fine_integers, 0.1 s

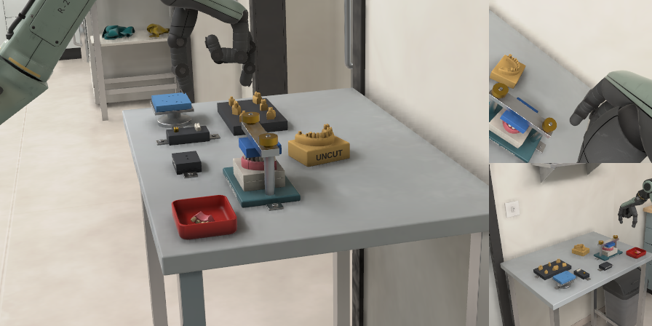R 662 -35 208, 1 0 -100, 99 -15 1, 45, tips 19 12 148, 19 100 150, 8 52 89, -13 49 80. Camera 297 -1141 495, 32 88 -34, 93 -36 -4
66240,-3536,20821,23720,20444,74,4498,1919,1194,14845,1937,10004,15000,827,5202,8895,-1345,4855,7968

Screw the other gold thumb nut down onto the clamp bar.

63824,-3447,22511,23172,21239,14,4544,1913,1242,14841,1920,10015,14999,822,5150,8836,-1344,4854,7979
